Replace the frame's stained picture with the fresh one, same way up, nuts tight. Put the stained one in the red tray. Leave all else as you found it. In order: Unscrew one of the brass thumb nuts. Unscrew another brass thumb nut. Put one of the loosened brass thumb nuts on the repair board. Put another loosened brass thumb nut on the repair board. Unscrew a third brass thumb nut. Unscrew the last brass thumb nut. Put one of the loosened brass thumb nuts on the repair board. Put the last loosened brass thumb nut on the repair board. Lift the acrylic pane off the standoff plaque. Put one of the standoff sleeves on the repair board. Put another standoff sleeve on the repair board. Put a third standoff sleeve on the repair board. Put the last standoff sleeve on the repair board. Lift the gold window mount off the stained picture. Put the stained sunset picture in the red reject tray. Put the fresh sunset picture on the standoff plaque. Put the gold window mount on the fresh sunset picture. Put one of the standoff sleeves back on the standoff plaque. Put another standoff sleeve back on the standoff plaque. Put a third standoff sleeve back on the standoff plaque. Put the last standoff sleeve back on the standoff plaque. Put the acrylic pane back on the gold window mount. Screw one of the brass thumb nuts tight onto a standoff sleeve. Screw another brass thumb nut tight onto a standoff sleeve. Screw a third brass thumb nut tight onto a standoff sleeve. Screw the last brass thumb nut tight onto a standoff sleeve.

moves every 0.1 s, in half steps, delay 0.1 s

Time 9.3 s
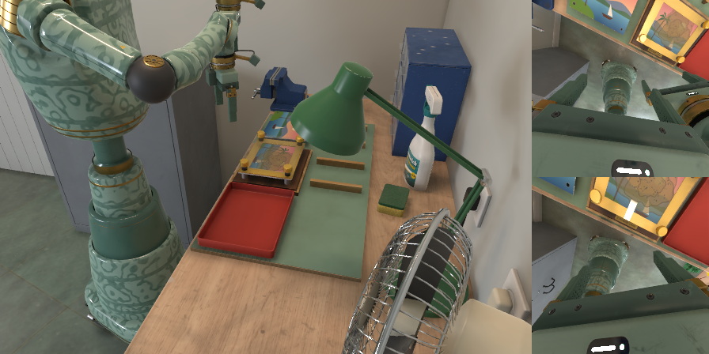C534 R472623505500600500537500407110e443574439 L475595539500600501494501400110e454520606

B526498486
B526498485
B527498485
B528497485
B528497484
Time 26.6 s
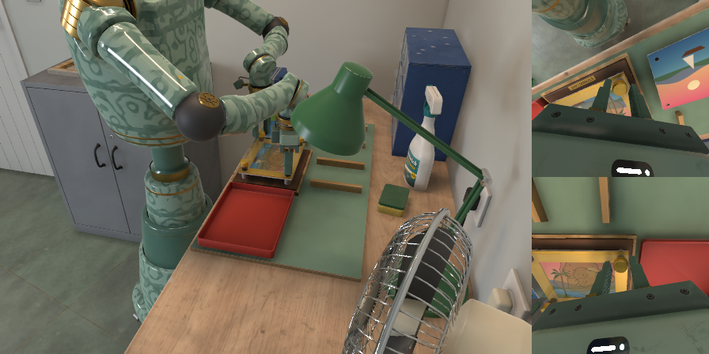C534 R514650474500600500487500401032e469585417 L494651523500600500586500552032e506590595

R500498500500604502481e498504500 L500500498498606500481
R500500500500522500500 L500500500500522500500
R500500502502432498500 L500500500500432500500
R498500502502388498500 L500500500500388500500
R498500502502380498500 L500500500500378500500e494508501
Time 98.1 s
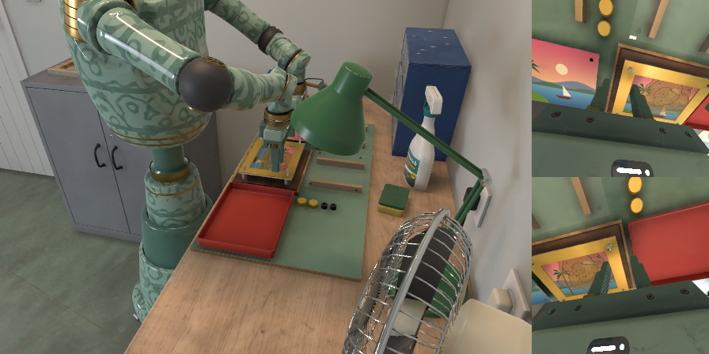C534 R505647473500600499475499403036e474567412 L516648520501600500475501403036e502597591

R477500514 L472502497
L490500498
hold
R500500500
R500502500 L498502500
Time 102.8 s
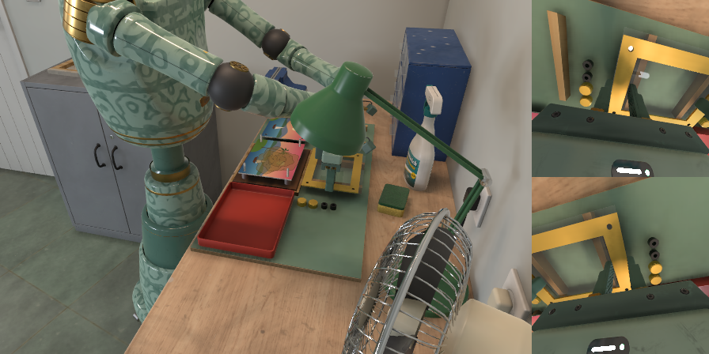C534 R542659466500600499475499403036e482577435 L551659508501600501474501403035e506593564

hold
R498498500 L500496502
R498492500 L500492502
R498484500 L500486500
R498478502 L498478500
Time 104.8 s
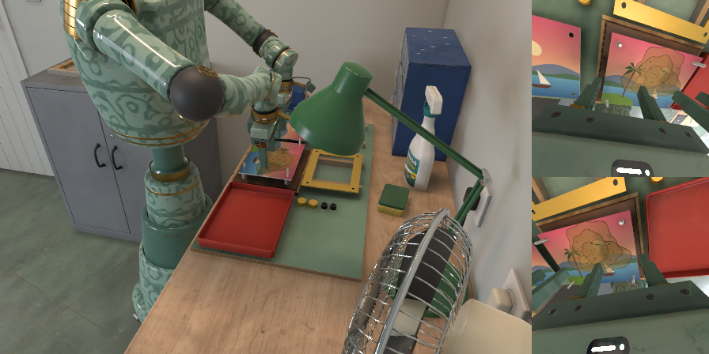C534 R500646480504599513475514404064e470570409 L508647516497599486475486404064e497600595

R498514502 L498514500e491512494
R496530501 L498530498e485518493
R496542499 L500540498e483520495
R498542500 L500540500e483516495
R500530500 L500530500500500500500e487512496
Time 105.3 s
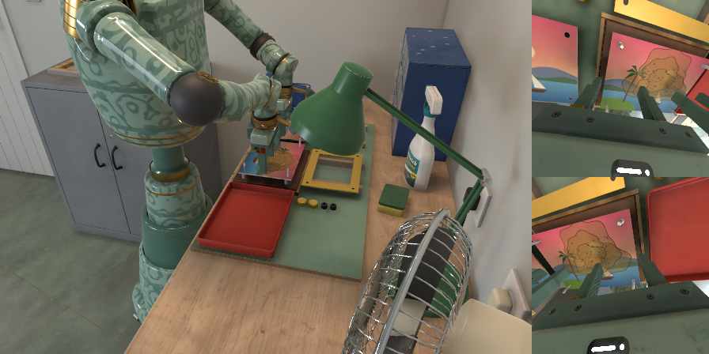C534 R500651480503599513475514404064e470574410 L507652516496599486475486404064e494603594

R500516500 L500516500
L500506500
R498502500 L500502500
hold
hold
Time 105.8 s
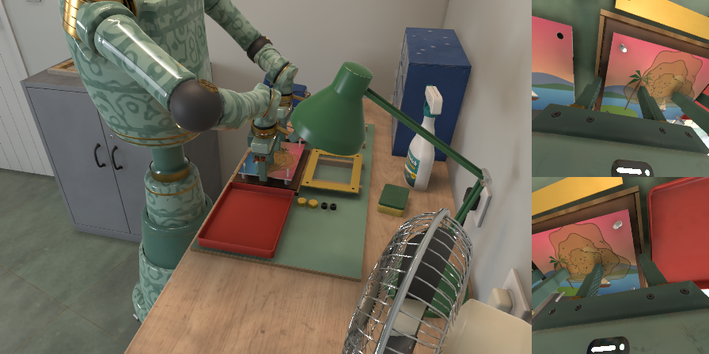C534 R500656480504599513475514404064e469576411 L508657516496599486475486404064e492605594

R500498500500502500483 L498498500500500500483
hold
hold
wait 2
R499492506 L499492496
R499484506 L499484496
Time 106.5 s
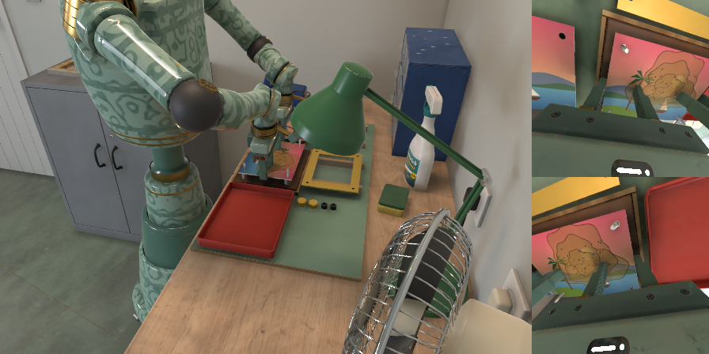C534 R500656480504599512474513404048e469576411 L508657517497599487475487404048e492605594

R501474506 L497474495
R501466504 L497468495
R501464504 L497464495
R499466504 L497466495
R499478504 L497478495
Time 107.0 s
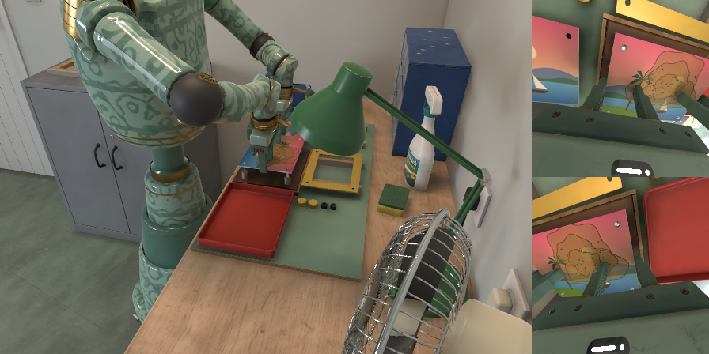C534 R500649480504599512474513404048e470572409 L508650517497599487475487404048e496602595

hold
hold
hold
R495492481 L490494472
R488490453 L483490444
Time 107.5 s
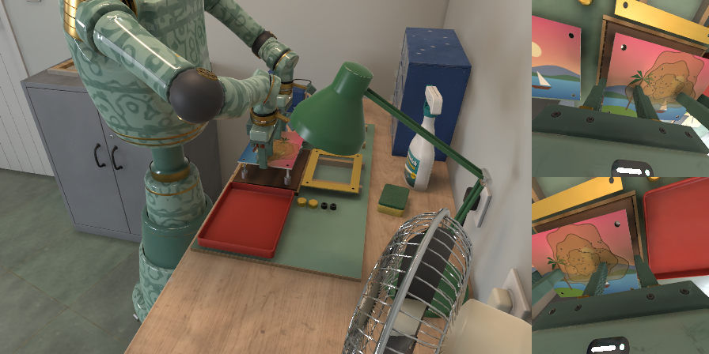C534 R499647479503599512474513404048e470571409 L508648516497599487475487404048e496601595

R480492426 L475492417
R477496409 L472496398e504512405
R474498400 L469498391e497510394
R474498400 L469498391e493504395
R474498400 L469496391e489500395
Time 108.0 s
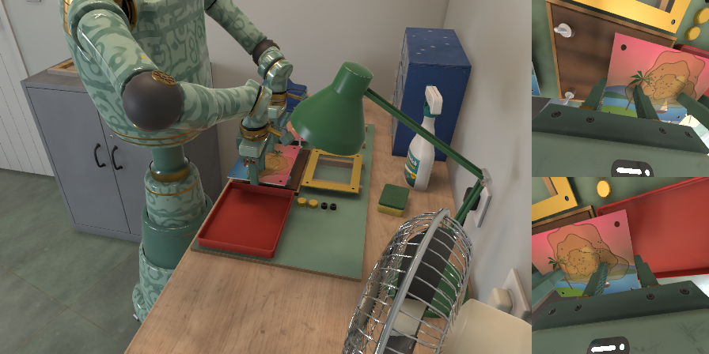C534 R493646456503599513474513404048e455567395 L502647493497599488475487404048e498603575

R476498401 L469496391498500502500
R474498400 L467498391
R476500403502498498500 L469500393
R478516413 L472516402
R482532428 L475532419
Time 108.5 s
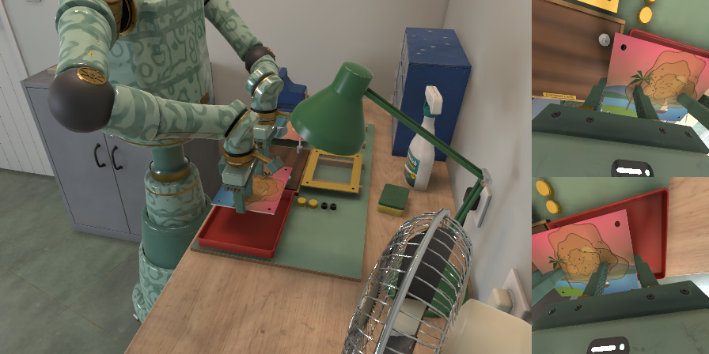C534 R487647429503599513475513404048e434562383 L495648466496599488475487404048e494601548

R488542462 L484542451
R498544489 L491542480
R501528504 L497528495
hold
hold
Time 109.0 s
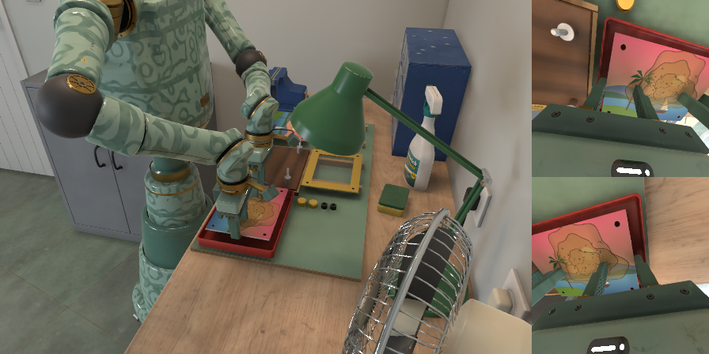C534 R484656421503599513475513404048e429564383 L493657458496599487475487404048e487600537

hold
hold
hold
R501502504 L497500493
R500506502 L495504491
R499514504 L495514493
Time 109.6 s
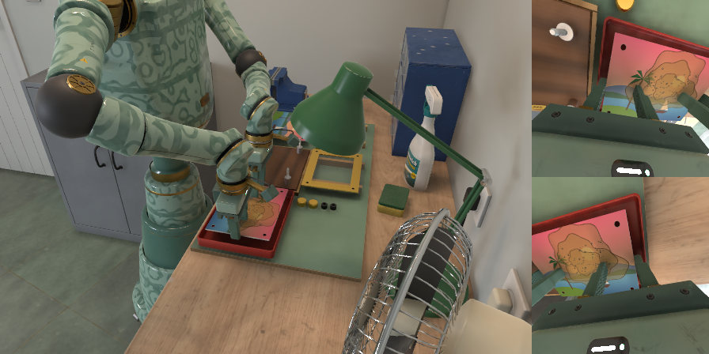C534 R484657421503599513475513404048e429564383 L493658458497599487475487404048e487600537

R501522506 L495522495
R501524506 L497524495
R501520506 L497520495
R501516506 L495514495
R501510506 L495508495
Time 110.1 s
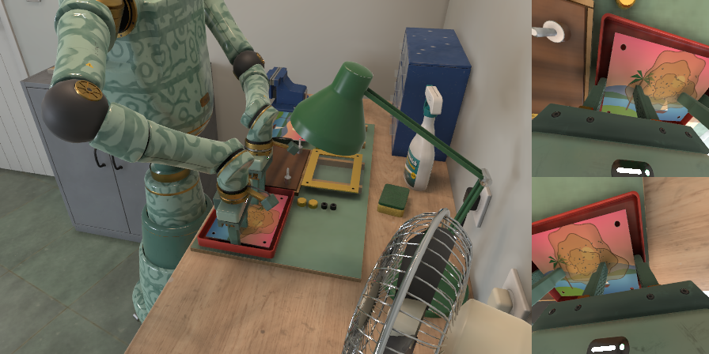C534 R484662420503599513475513404048e430566383 L492663458496599487475487404048e485601536

L497504495
hold
hold
hold
Le512490502
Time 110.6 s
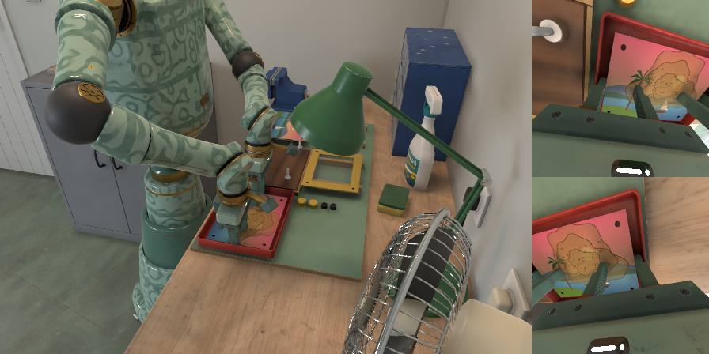C534 R484663420503599513475513404048e431567384 L492664458497599488475488404048e485601536

Le522482502
R501500506498500500505 L495504495500500500505
R501502504491500503500 L495506495506500499500e501486480
R502500502489500504500 L496506499511500498500
R502496500 L500500500
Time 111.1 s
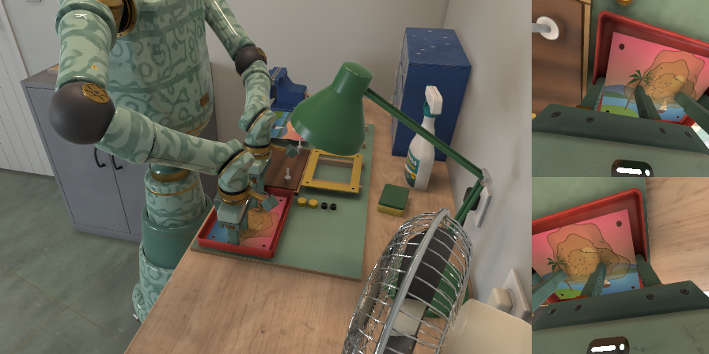C534 R484663421502600507475507403053e433568384 L492664457498600493475493403053e487596532

R500488502 L500490500
R498476502 L500478502
R500466502 L498466502
R500460500e495476493 L500460500
R500468500 L500468500
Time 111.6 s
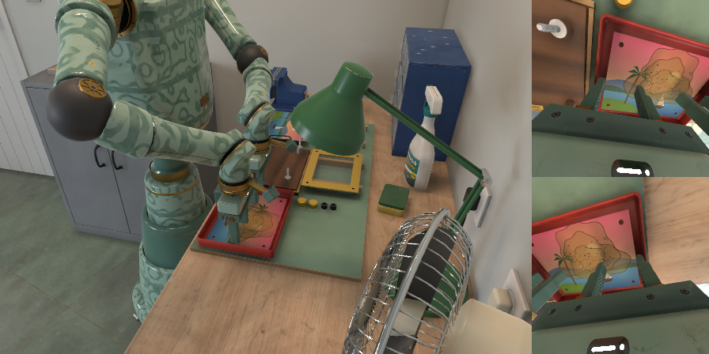C534 R484658421502600507475507403053e432566384 L492659457498600493475493403053e489595533

R500484500 L500484500
hold
hold
hold
R502474512 L502474512
R506452527502500498507 L505452529498500502507
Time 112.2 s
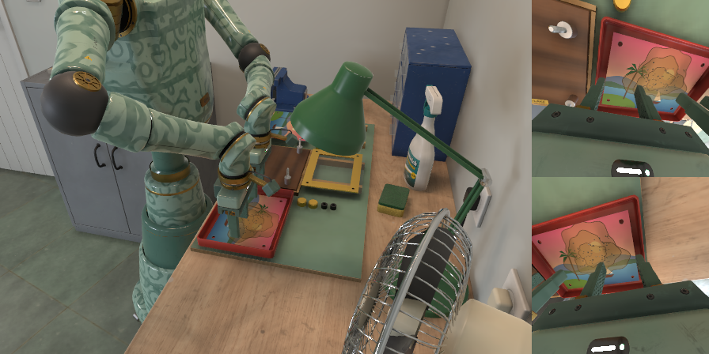C534 R484654421501600507475507403053e431562383 L492655457498600493475493403053e491594534

R514460559 L516458561
R520480588502500500500 L523480593498500502500
R525492606504500501500 L528494610498500502500
R527498608 L528500612498500502500
R525500608 L524500609498500502500
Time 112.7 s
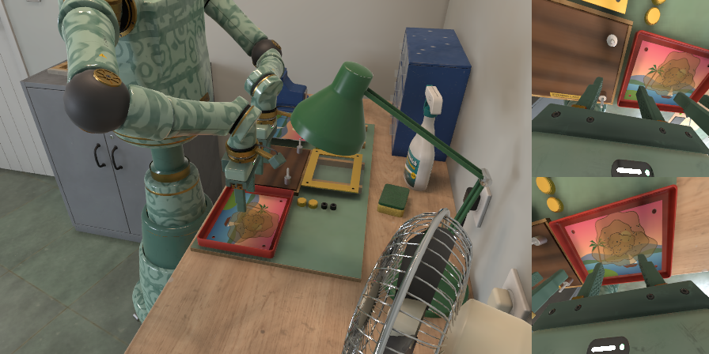C534 R489647441502600509475510404060e445565388 L497648478497599490475490404060e501598559

R523498605504500499500 L524500609498500500500
R525498606 L526500612498500500500
R525500608504500499500 L526500612498500502500
R525500608 L526500610
R523498605504500499500 L526502610498500502500
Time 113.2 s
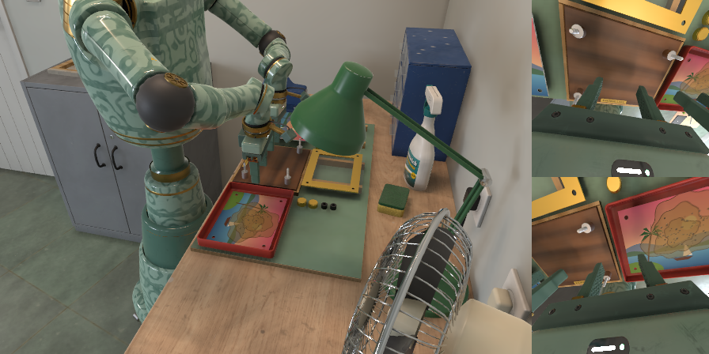C534 R496647467503599512475512404060e461570400 L504648504497599487475487404060e503597583

R523498603504500499500 L526500610
R523500605504500499500 L526500610
R525500606504500499500 L525500608498500502500e464472597
R525498606 L527500608
R525498606504500499500 L527500608498500500500
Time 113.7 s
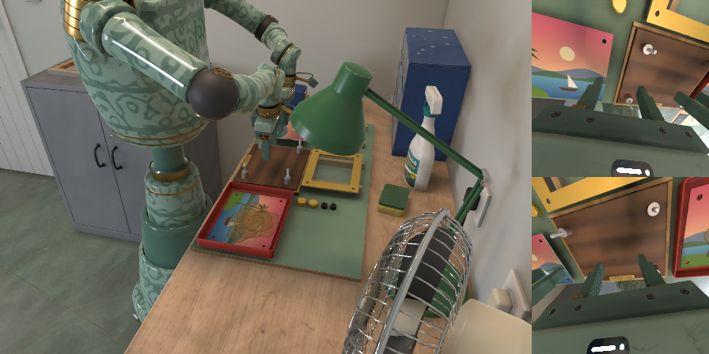C534 R503647498503599515475515404060e479575426 L512648536496599484476484404060e494589617

R525498606 L527500608498500500500
R525498604504500499500 L525500606498500502500
R525500606505500497500 L525500606498500502500
R525504604505500497500 L525502606498500500500
R524508597504500499500 L524506599496500499500
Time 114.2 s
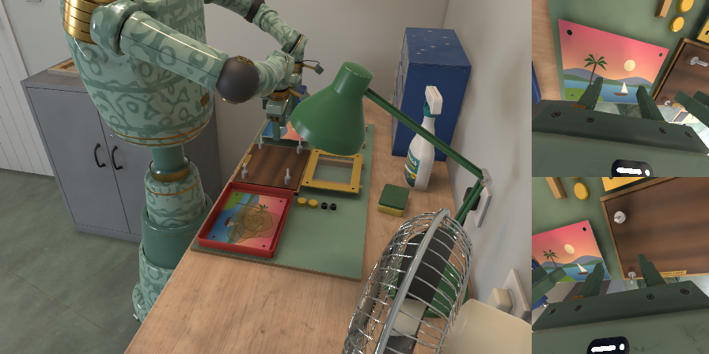C534 R510647524504598517475518405060e485577447 L518648562495598482476481405060e486578633

R517524570504500499500 L518524572
R510538536 L510538538
R505528509 L504528513500500500500
R502510498
hold
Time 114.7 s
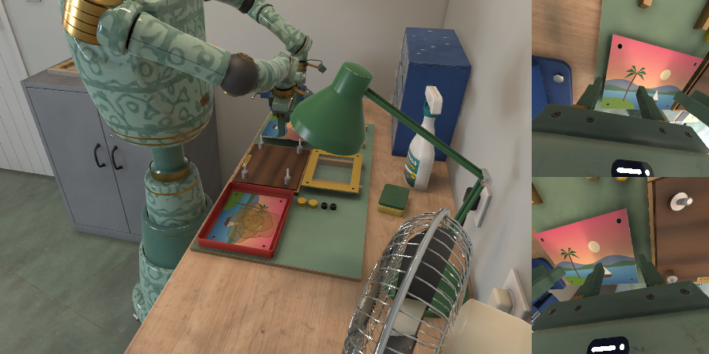C534 R514653540505598520475520405060e483582464 L522654578495598480476479405060e480573639

L498500500
R500502500 L498502500
R500506500 L496506499
R501512504 L494512499
R501522504 L496522499
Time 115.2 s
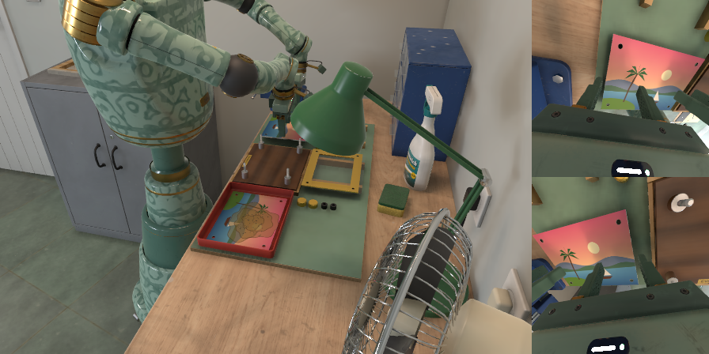C534 R514654540505598520475520405060e483583465 L522655578495598480476479405060e480574639

R500528502 L498530502
R498524500 L498524502
R500514498 L498514500
R500506500 L500506498
hold
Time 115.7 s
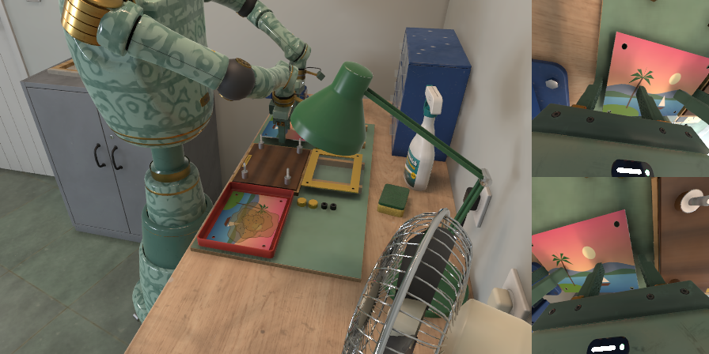C534 R514660541505598520475520405060e481585467 L521661578495598480476479405060e480576638

hold
R498500500500500500480 L498500500500500500480
hold
hold
R499496504502500498500 L499498496
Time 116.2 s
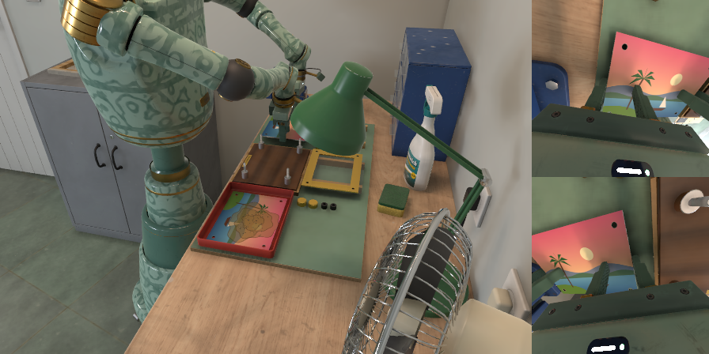C534 R514660540505598519475520405041e481585467 L522661579495598480476480405043e480576637

L499498496
R499490504 L499492496
R499482504 L497484495
R500474502 L497476495
R500472502 L497474493
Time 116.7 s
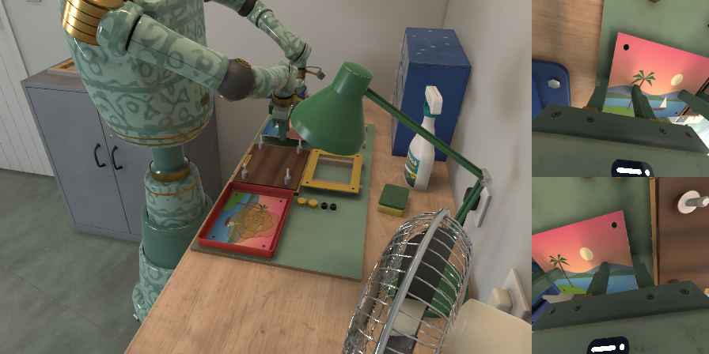C534 R514658540505598520475520405041e482584465 L522659579495598480476480405041e480575638

R501480504 L499482496
hold
R499496504
hold
R500492502 L497496493
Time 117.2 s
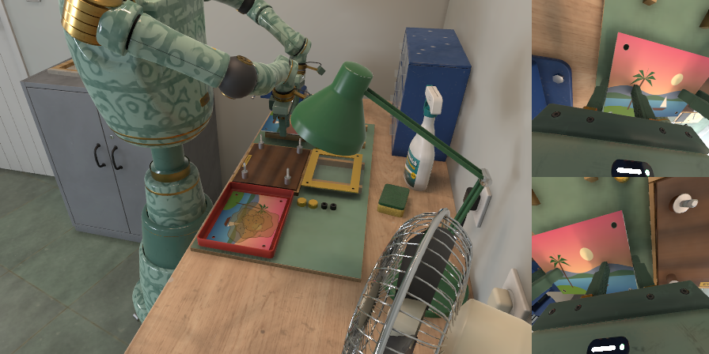C534 R514655540505598520475520405041e483583465 L522656579495598480476480405041e480573639

R498472500e512480492 L497474491
R497452493 L496454485
R490454460 L489454454
R482466426 L479468417
R478482403 L477482397
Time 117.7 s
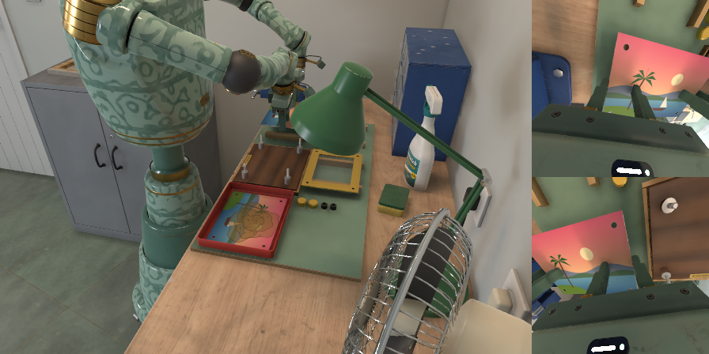C534 R512648534506598519475520405041e485578453 L520648573495598480476480405041e482573637

R476492399 L476492391
R476498399 L474498390
R476498399 L473498392
R476498399 L473498392
R476498399 L474498390
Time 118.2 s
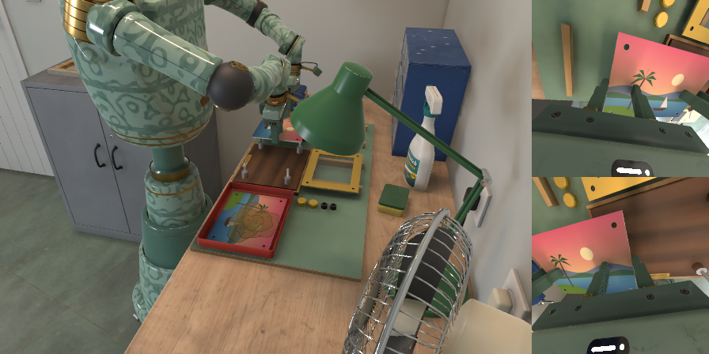C534 R506646507506598520475521405041e479576426 L514647546495598481476480405041e492586621

R474498398 L474498390
R476500403 L475498394498500502500
R481502420 L478500411
R486504441 L483504432
R491508468 L488508462
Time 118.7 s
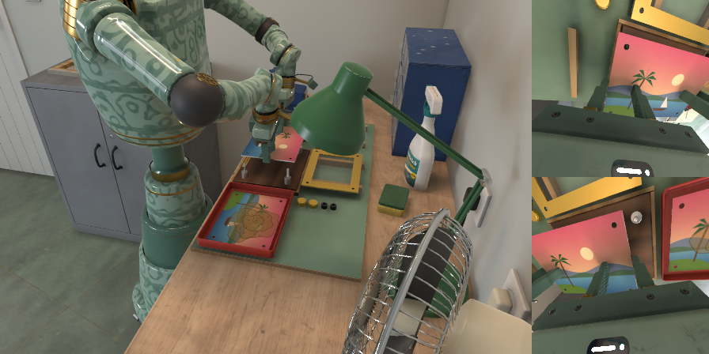C534 R501647482505598520475521405041e467573407 L509648521495598481476480405041e500594601

R495510491 L495508483
hold
hold
hold
R499500504 L497500495
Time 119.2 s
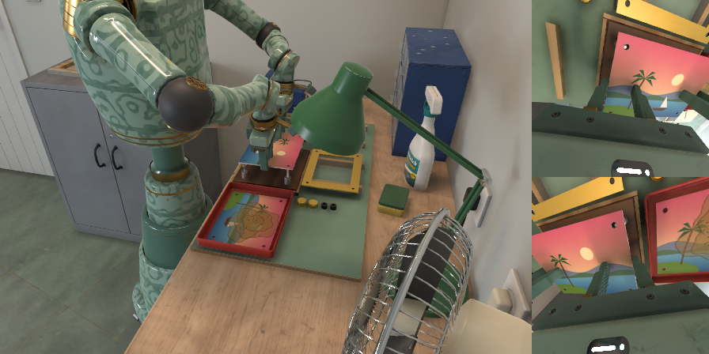C534 R500648479505598520475520405041e466574406 L508649518495598481476480405041e499595600

L496500497
R499502506 L496502497
R499506504 L496506497
R499508504 L497508495
R499508504 L497508495
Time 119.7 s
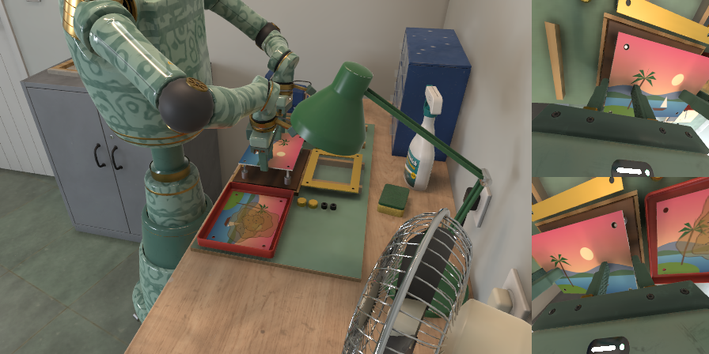C534 R500649479505598520475520405041e466574406 L508650518495598481476480405041e499596600

hold
hold
hold
R499508504 L497508495
R499518504 L497518495
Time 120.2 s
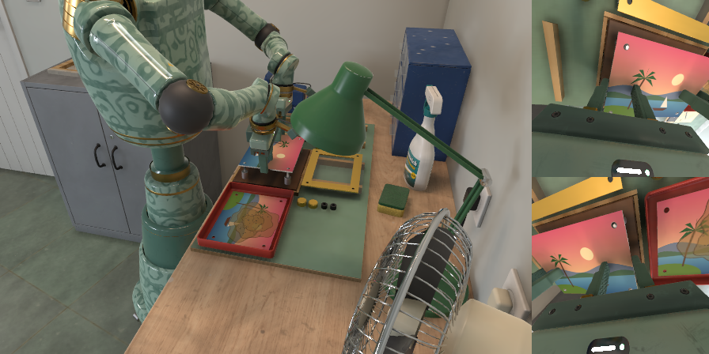C534 R500651479505598520475520405041e465575406 L508652518495598481476480405041e498597600

R499524504 L497522495
R499522504 L499522496
R499516504 L499518496e488514498
R499510504500498498516 L498510498498500500516
hold
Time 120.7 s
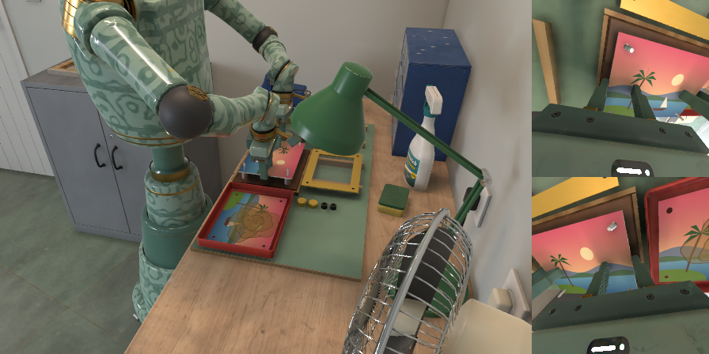C534 R499656479505598520475520405041e465578407 L508657518495598481476480405041e496599599

hold
L498500500
R500498498 L498498500
R500488500 L498488500
R500472500 L500474500
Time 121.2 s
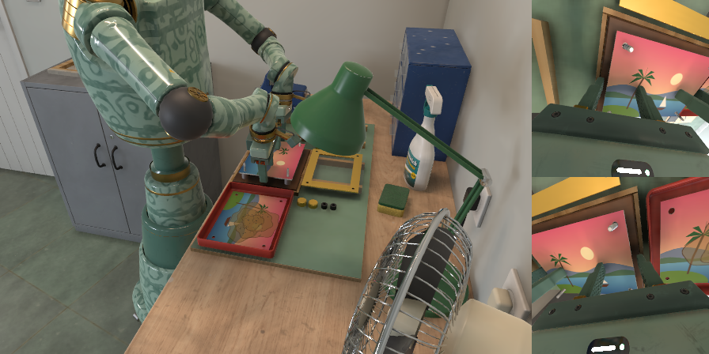C534 R500656479505598520476521405057e465578407 L507656517495598480476479405057e496599599

R498458500 L500458502
R502452498500500502479 L504452501500500500479
R530464491498500502500 L532464493504500499500
R560482482491500503500 L563480486508500499500
R585494474489500504500 L588492482512500498500
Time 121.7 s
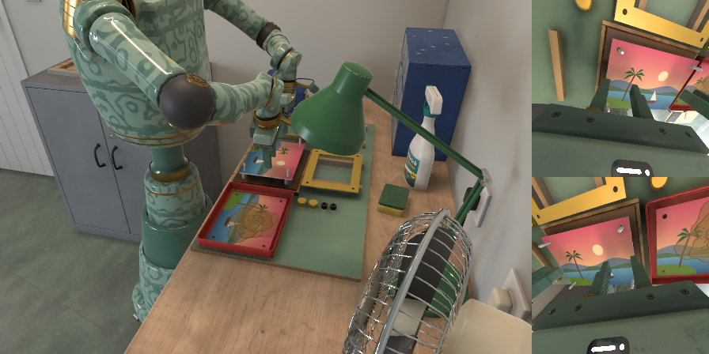C534 R506647477504598517476518405036e468572407 L514647516496598483476482405036e502594597

R598498472487500504500 L603498481513502496500
R600500470488500502500 L605500479513502496500
R600502470488500502500 L605500479513500496500
R599506468488500502500 L605504479513500496500
R594514471488500502500 L598514482513500496500
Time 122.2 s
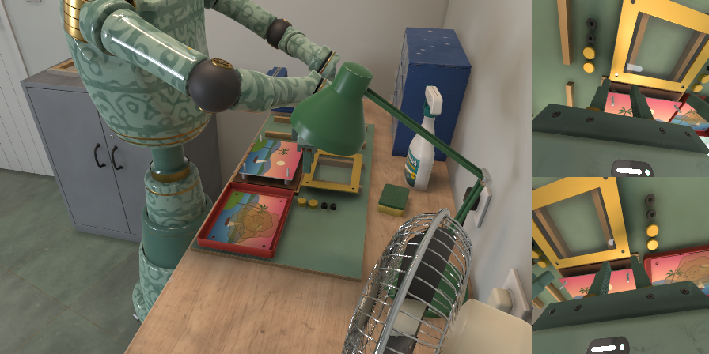C534 R532647469500600506475506403036e479570421 L542648510498600495475495403036e510588578

R564528480488502500500 L565530488511500496500
R530538491490500500500 L529540497507500495500
R507528495494500499500 L508528499503500494500
hold
R498502500
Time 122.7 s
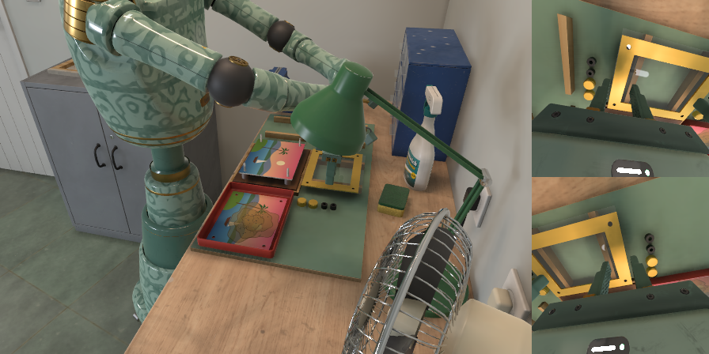C534 R541653466499600499475499403036e483573432 L551654509500600501475501403036e510587567

hold
hold
hold
R500510502 L500510502
R500520502 L500520502
R500526502 L500526502
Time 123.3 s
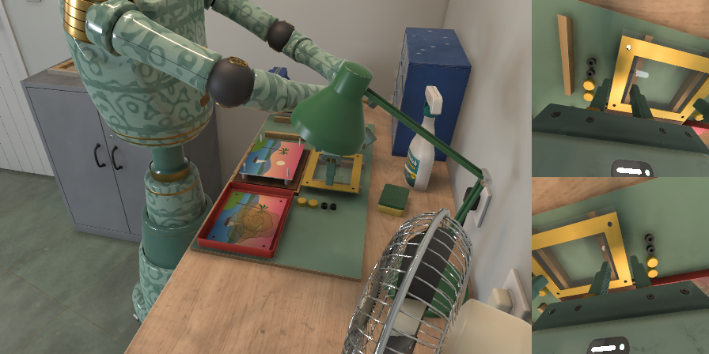C534 R541654466500600499475499403036e482574432 L551655509500600501475501403036e510588567

R500524500 L500526502
R500518500 L498518500
R500512500 L498510500
R500506502 L500506500
hold
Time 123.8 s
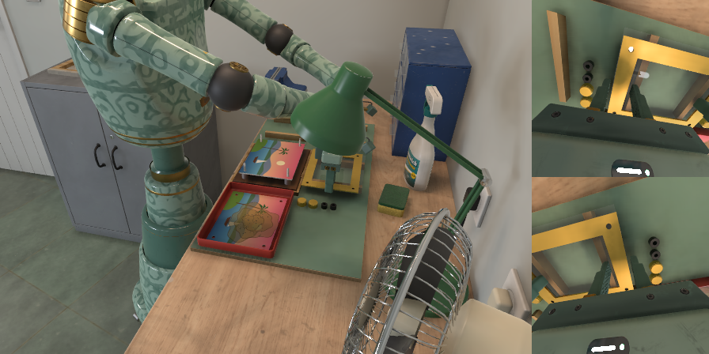C534 R542659466500600499475499403036e482577435 L551660509501600501475501403036e509589566

L500506500502498500500
R500506500500500502486 L500506500502498500486
hold
hold
hold
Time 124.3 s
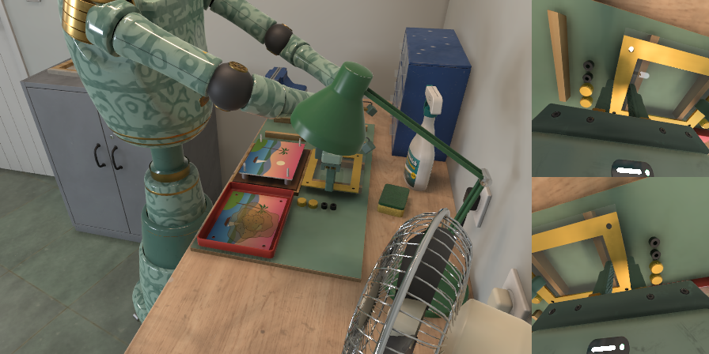C534 R542659466500600499475499403025e482577435 L551660509500600501475501403025e509589565

R498502500 L500502500
R498494500 L500496500
R498476500 L500476502500500500500
R500448500 L500448502
R483438505500498500500e502458464 L483438505
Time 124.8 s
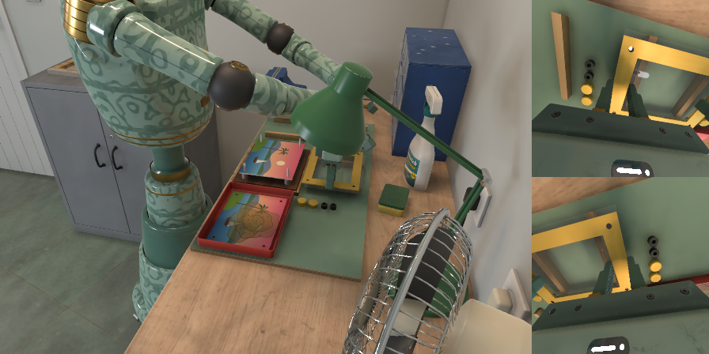C534 R542656466500600499475499403025e482576434 L551657509500600501475501403025e509589566

R454446511 L454446511
R426464516 L426466518
R412484520 L411486522
R405496523500500502500 L405498523
R405498523 L403502524
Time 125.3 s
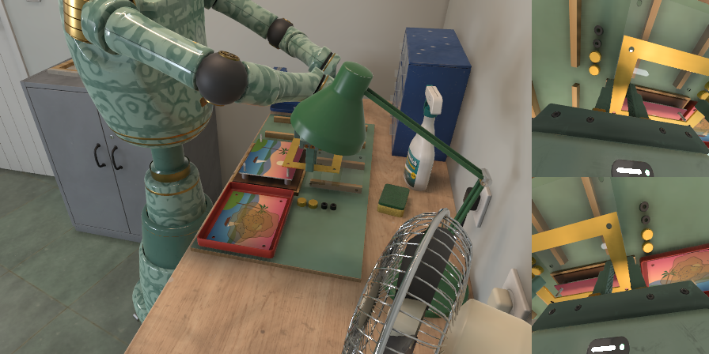C534 R524646471501600498475499403025e479567419 L533647514501600501476501403025e509589582

R405498523 L403504524
R405498523 L403504524502502502500e482516536
R416500520 L414504520e483516528
R435502515 L432504517
R460506512 L458506511
